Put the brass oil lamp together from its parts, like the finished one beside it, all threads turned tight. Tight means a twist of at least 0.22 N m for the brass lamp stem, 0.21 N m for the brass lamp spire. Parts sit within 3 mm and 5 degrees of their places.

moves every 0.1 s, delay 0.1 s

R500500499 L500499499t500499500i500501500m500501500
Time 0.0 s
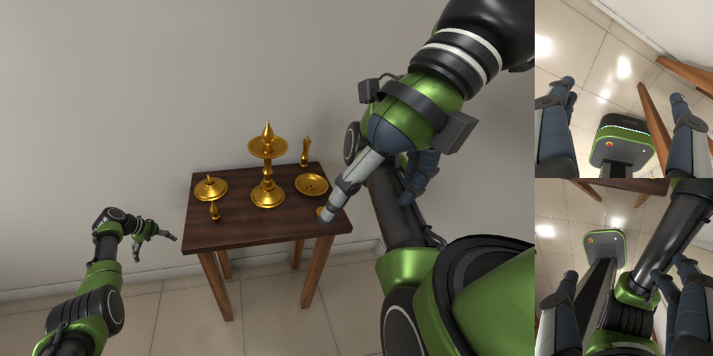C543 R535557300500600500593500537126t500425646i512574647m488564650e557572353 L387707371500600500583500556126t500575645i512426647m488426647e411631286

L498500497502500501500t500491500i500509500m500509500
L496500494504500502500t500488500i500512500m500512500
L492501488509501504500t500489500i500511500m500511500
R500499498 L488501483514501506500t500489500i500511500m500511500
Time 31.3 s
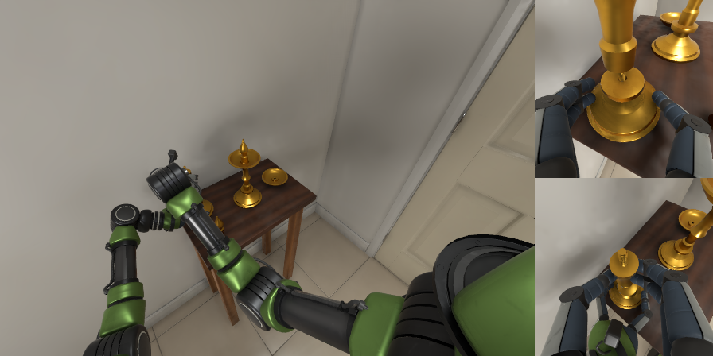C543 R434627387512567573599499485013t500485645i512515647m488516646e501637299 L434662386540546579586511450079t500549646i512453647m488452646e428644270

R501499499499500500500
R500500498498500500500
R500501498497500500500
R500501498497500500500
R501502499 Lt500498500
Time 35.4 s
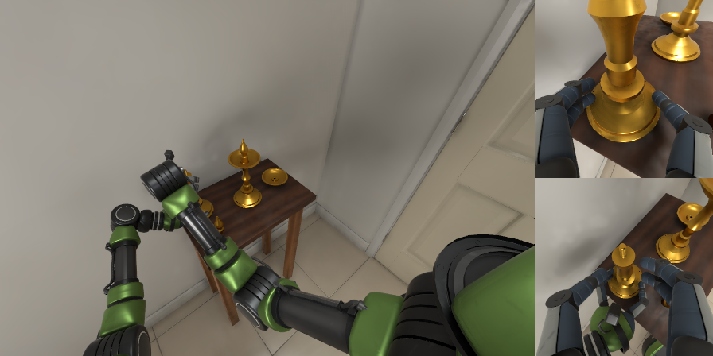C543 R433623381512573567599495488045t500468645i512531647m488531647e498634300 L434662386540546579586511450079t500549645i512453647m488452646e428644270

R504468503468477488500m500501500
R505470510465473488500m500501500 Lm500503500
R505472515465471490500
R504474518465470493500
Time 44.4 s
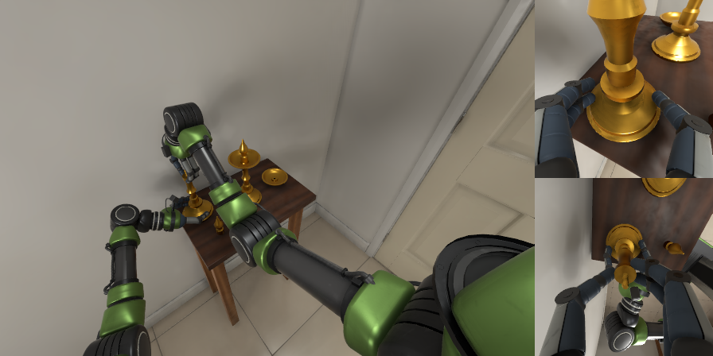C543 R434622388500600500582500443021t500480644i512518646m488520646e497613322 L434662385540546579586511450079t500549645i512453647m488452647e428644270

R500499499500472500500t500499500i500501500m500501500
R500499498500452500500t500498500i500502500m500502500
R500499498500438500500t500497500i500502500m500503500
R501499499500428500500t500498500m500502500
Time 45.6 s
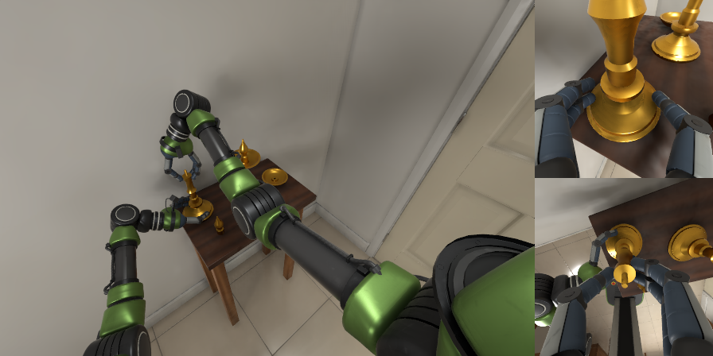C543 R434622388501600500595499531022t500479646i512518647m488519647e498602330 L434662386540546579586511450079t500549645i512453647m488452646e428644270

R500500500500575501500t500511495 Lm500503501
R500499500501568501500t500514495i500490497m500490497
R500498500501555501500t500510497i500493498m500492498
R500498499501525501500t500503499i500497499m500497499
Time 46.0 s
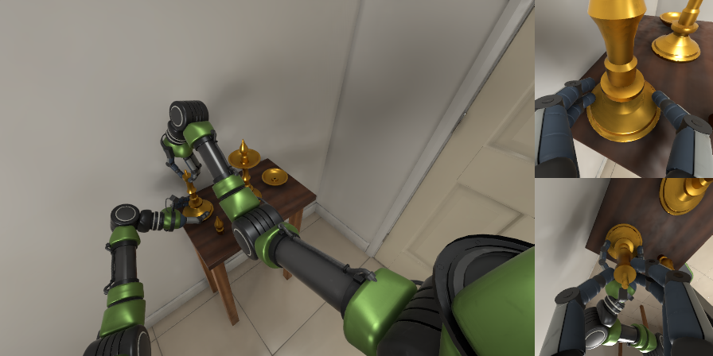C543 R435623388501600500591499459021t500480645i512518646m488519646e497611324 L434662386540546579586511450079t500549645i512453647m488452647e428644270

R500499499501493501500t500499500i500501500m500501500
R500499499500461500500t500498500i500502500m500502500 Lm500504500
R501499499500440500500t500497500i500503500m500503500
R501499499500428500500t500497500
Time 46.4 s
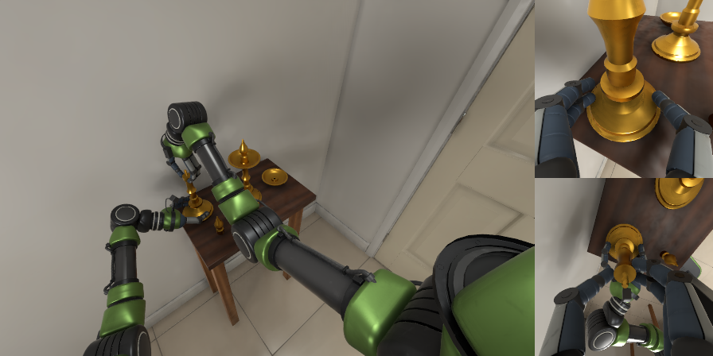C543 R434623388501600500598499479026t500478645i512520646m488521647e498610325 L434662386540546579586511450079t500549646i512453647m488452647e428644270

R501499499500425501500
R500499499499432501500i500502500m500501500
R500498498499445502500t500503500i500496500m500496500
R500498498499475501500t500511500i500489500m500488500 Lm500504499
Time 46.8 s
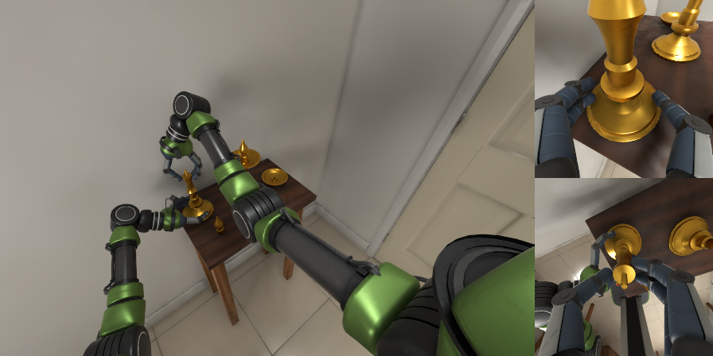C543 R434623387501600500587499550028t500476645i512521646m488522647e497597331 L434662386540546579586511450079t500549646i512453647m488452647e428644270

R500499499500507501500
R501500500500539500500t500502500i500499499m500499499
R501501500500560500500t500504497i500497497m500496497
R500501500500572500500t500509495i500493496m500492496 Lm500504500
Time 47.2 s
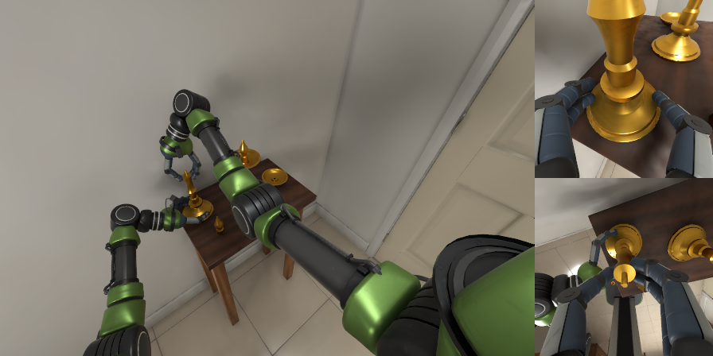C543 R434622388501600500595499531022t500479646i512518647m488519647e498602330 L434662386540546579586511450079t500549645i512453647m488452646e428644270

R500500500500576501500t500512495i500491497m500490496
R500499500501569501500
R500499500501555502500t500509497i500493498m500493498 Lm500504501
R500499499501524501500t500503499i500498499m500498499
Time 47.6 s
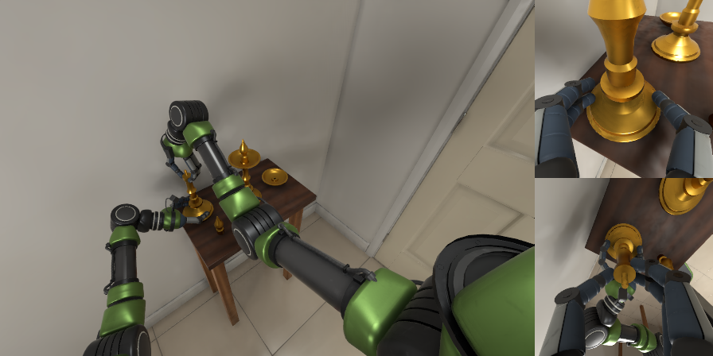C543 R435623388501600499591499458021t500480645i512517646m488518646e497611324 L434662386540546579586511450079t500549645i512453647m488452646e428644270

R500499499501492501500t500499500i500501500m500501500
R500499499500461500500t500497500i500502500m500502500
R501499499500441500500t500497500i500503500m500503500
R501499499500429500500
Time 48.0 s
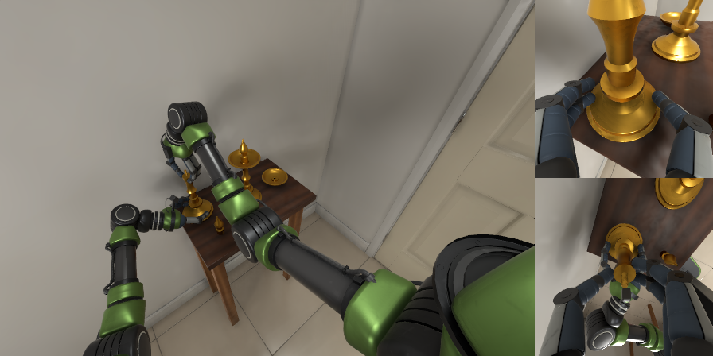C543 R434623388501600500598499479026t500477645i512520646m488520647e498610325 L434662386540546579586511450079t500549646i512453647m488452647e428644270

R500499499500425501500
R500498499499432502500i500502500m500502500
R500498498499445502500t500502501i500496500m500496500
R500498499499475501500t500510501i500489500m500489500
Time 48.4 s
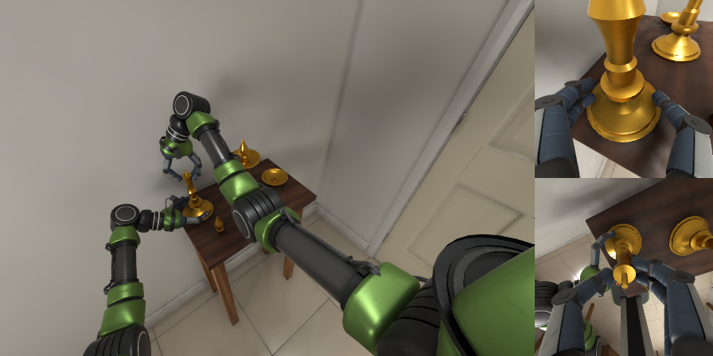C543 R434622387501600500587499550028t500476645i512521646m488522647e497598331 L434662386540546579586511450079t500549645i512453647m488452647e428644270

R501499499500507501500t500511500m500489500 Lm500504500
R501500500500539500500t500501499i500499499m500499499
R501501500500560500500t500505497i500496497m500496497
R500501500500572500500t500510495i500493496m500493496
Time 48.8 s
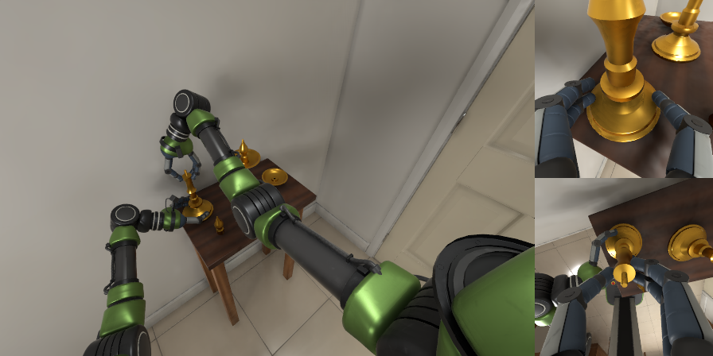C543 R435622388501600500595499531022t500479646i512518647m488518647e498602330 L434662386540546579586511450079t500549645i512453647m488452647e428644270

R500500500501575501500t500512495m500492497
R500499500501569501500t500513495i500491497m500490497
R500499500501557501500
R500499500501538501500t500512496
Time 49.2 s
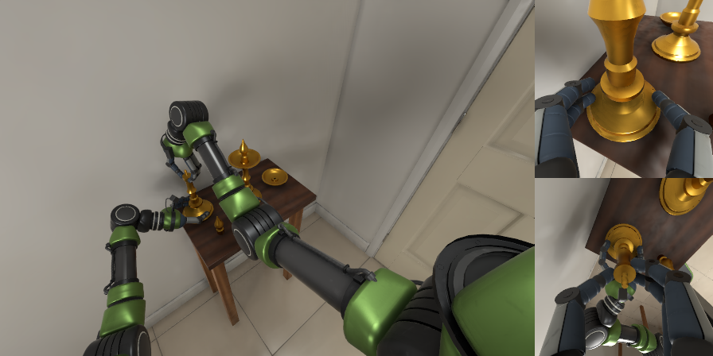C543 R435623388501600500591499458020t500480645i512518646m488518646e497611324 L434662386540546579586511450079t500549646i512453647m488452647e428644270

R500499500501521501500
hold
Lt500499501
hold
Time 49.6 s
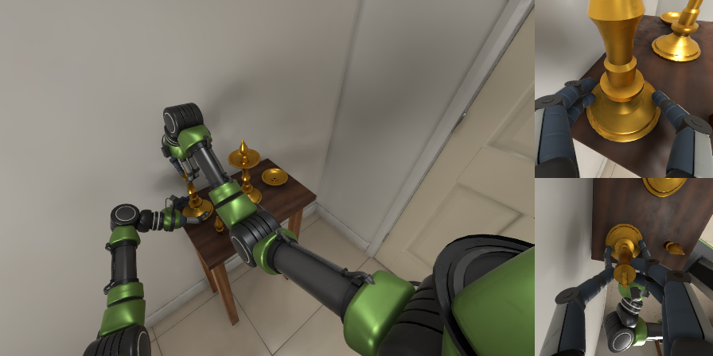C543 R434623388500600500582500442020t500480645i512518646m488518646e497613322 L434662386540546579586511450079t500548646i512453647m488452647e428644270

Lt500499500
R501499499500497500500t500509497i500493498m500492498
R501499499500486500500t500503499i500498499m500497499
R501499499500472500500t500499500i500501500m500501500
R501499499500453500500t500498500i500502500m500502500
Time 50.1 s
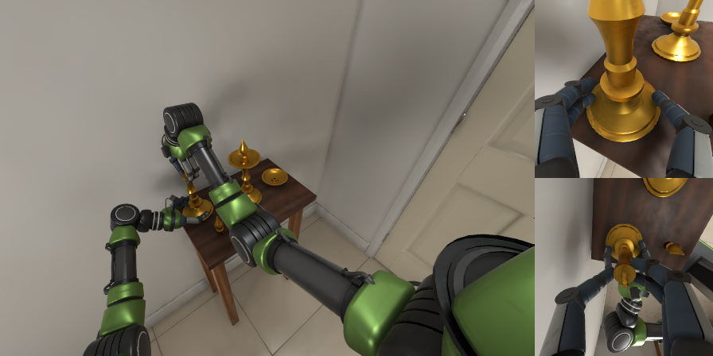C543 R434623388500600500585500448022t500479645i512518646m488518646e497612323 L434662386540546579586511450079t500549646i512453647m488452647e428644270

R501499499500438500500t500497500i500503500m500504500
R501499499500428500500
R500499499499425501500
R500499499499431502500i500502500m500502500 Lm500505500
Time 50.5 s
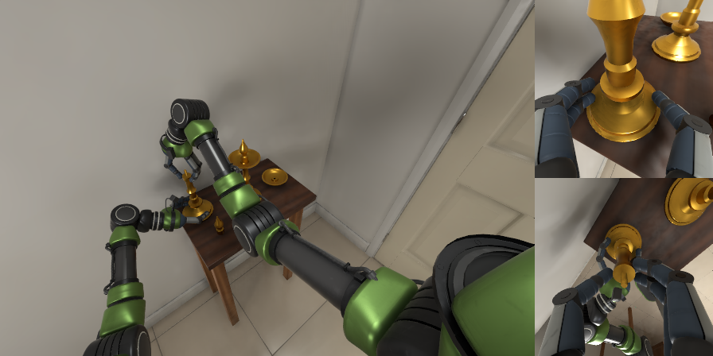C543 R435623388502600500600498508028t500476645i512521646m488522646e498604328 L434662386540546579586511450079t500549646i512453647m488452647e428644270

R499498499499445502500t500503500i500496500m500496500
R500498499500475502500t500511500i500489500m500488500
R500499499500508501500m500489500 Lt500499500
R501500500500539500500t500500499i500499499m500499499
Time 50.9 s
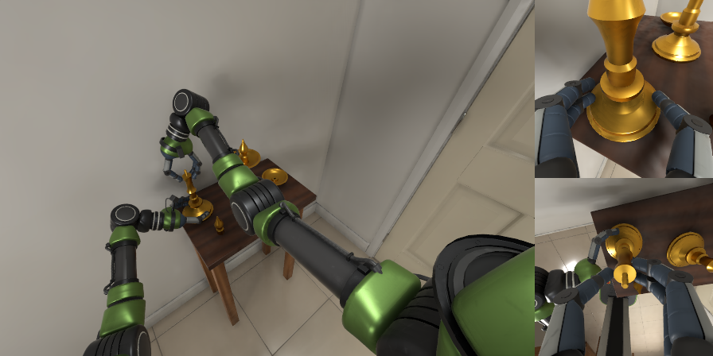C543 R434622388500600500582500557022t500480646i512518647m488519648e497596332 L434662386540546579586511450079t500549646i512453647m488452647e428644270

R501501500500560500500t500505497i500497497m500496497
R501501500500572500500t500510495i500493496m500493496
R500499499500575501500t500512495m500492496
R500499499501569501500t500512496i500492498m500491497
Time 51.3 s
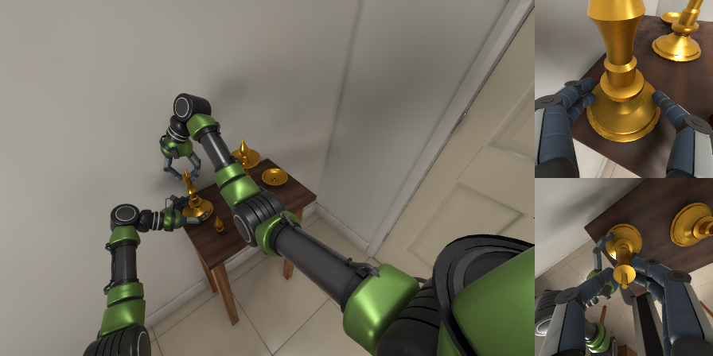C543 R434623388501600500600499501021t500480645i512517646m488518646e498608326 L434662386540546579586511450079t500549645i512453647m488452647e428644270

R500498500501555501500t500509497i500494498m500493498
R500498499501525501500t500503499i500498499m500498499
R500498499501493501500t500499500i500501500m500501500
R501499499500461500500t500497500i500502500m500502500
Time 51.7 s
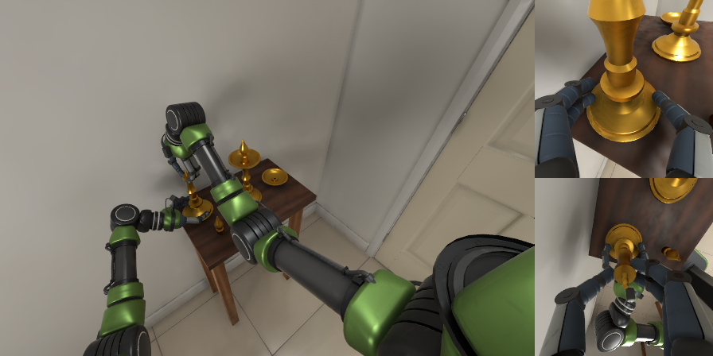C543 R434623388500600500587500451022t500480645i512518646m488519646e497612323 L434662386540546579586511450079t500549645i512453647m488452647e428644270

R501499499500440500500t500497500i500502500m500502500
R501499499500428500500m500502500
R500499499500425501500t500499500
R500498499500432502500i500502500m500502500
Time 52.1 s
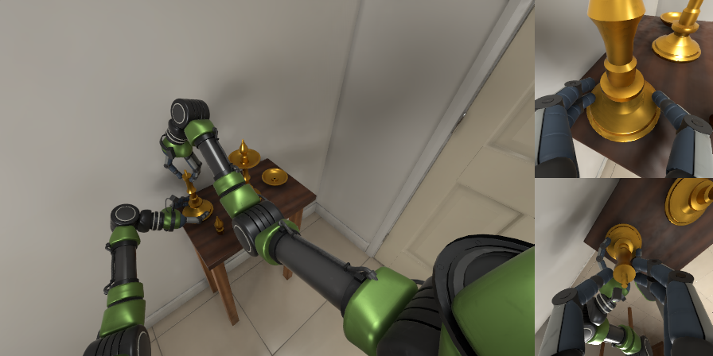C543 R435623388502600500600498509027t500477645i512521646m488521646e498604329 L434662386540546579586511450079t500549645i512453647m488452647e428644270

R500498498499445502500t500502501i500497500m500496500
R500499499499476501500t500510501i500490500m500489500
R501499499500507501500t500511500
R501500500500539500500t500501499i500500499m500500499
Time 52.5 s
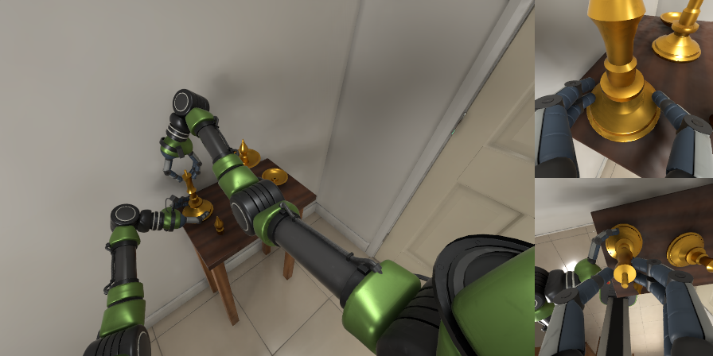C543 R434622388500600500582500557022t500480646i512518647m488519647e497596332 L434662386540546579586511450079t500549645i512453647m488452647e428644270

R501501500500560500500t500505496i500497497m500496497
R500501500500572500500t500510495i500493496m500493496
R500500500500575501500t500511495m500492497
R500499500501568501500t500512496i500492498m500491497
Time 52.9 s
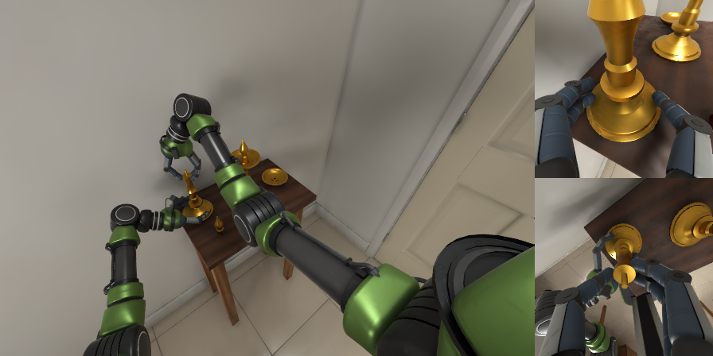C543 R434623388501600500600499501021t500480645i512517646m488518646e498608326 L434662386540546579586511450079t500549645i512453647m488452647e428644270

R500498500501555501500t500509497i500494498m500493498
R500498499501525501500t500503499i500498499m500498499
R500498499501493501500t500499500i500501500m500501500
R501499499500461501500t500497500i500502500m500502500
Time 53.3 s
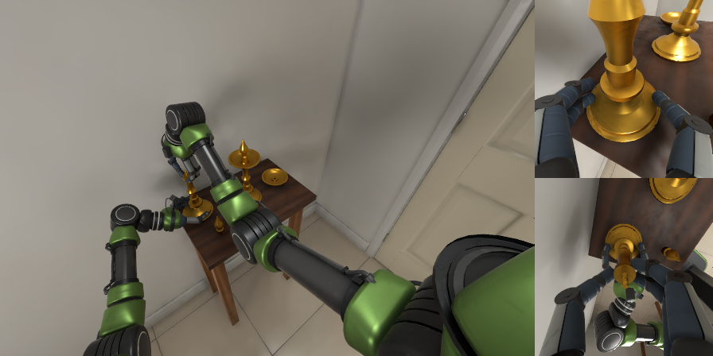C543 R434623388500600500587500451022t500480644i512519646m488519646e497612323 L434662386540546579586511450079t500549645i512453647m488452647e428644270

R501499499500440500500t500497500i500502500m500502500
R501499499500429500500 Lm500505500
R500499499500425501500
R500499499499432502500i500502500m500502500
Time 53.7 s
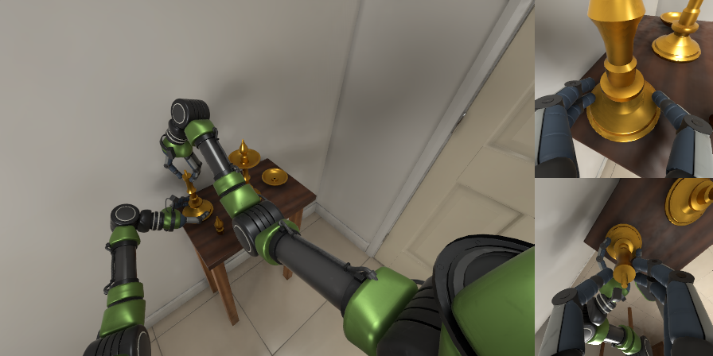C543 R434623388502600500600498508027t500477645i512521646m488521646e498604329 L434662386540546579586511450079t500549645i512453647m488452647e428644270

R500499498499445502500t500502501i500497501m500497500
R500499498499475501500t500510501i500490501m500489500
R501499499500507501500
R501499500500539500500t500500499i500499499m500500499
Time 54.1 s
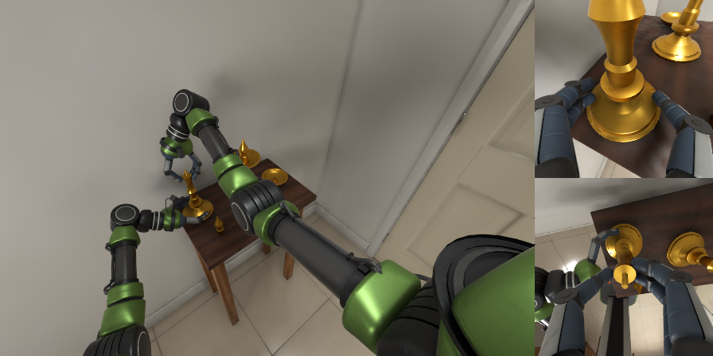C543 R434623387500600500582500557022t500480646i512518648m488519647e497596332 L434662386540546579586511450079t500549645i512453647m488452646e428644270

R501500500500560500500t500505497i500496497m500496497
R500500500500572500500t500511495i500493496m500493496
R500499500501575501500t500512495m500492497
R500499499501569501500t500513495i500491497m500490497
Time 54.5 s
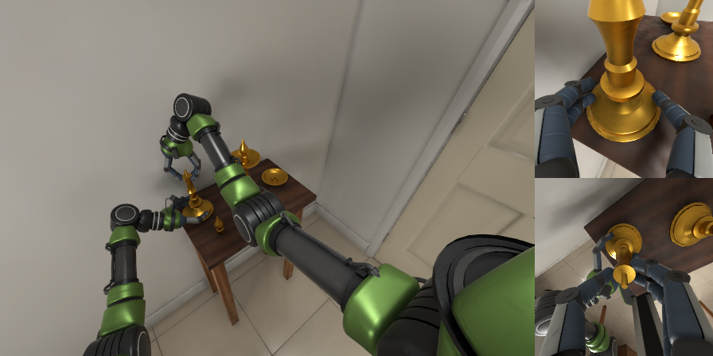C543 R434623388501600499600499501021t500479645i512517646m488518646e498608326 L434662386540546579586511450079t500549645i512453647m488452646e428644270

R500499500501557501500
R500498500501538501500
R500498499501521501500
hold
